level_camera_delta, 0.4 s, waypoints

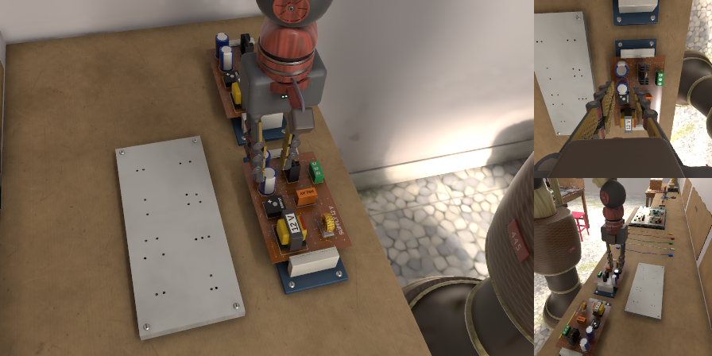R 43 562 451, -1 100 1, 96 1 27, 31. Camera 676, 5 80 60, 100 -7 0

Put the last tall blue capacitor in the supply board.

R501437500500500500539
